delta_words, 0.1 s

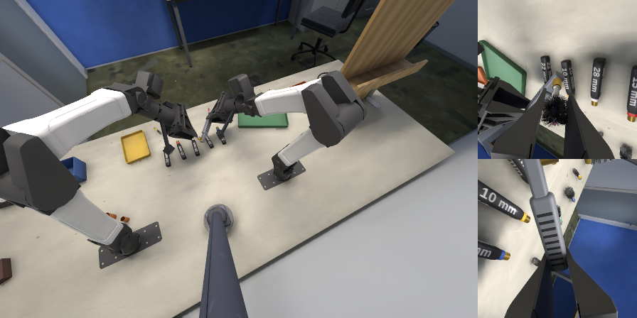R -119 525 464, -77 53 35, -58 -82 -2, 21. L -175 505 362, 55 80 24, -82 57 -4, 28. Camera 626, 0 88 47, 100 0 0

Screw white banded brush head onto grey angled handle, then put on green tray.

R tipaway 0 close 5 L left 3 down 2 tipaway 13 cw 18 tipleft 2 close 2
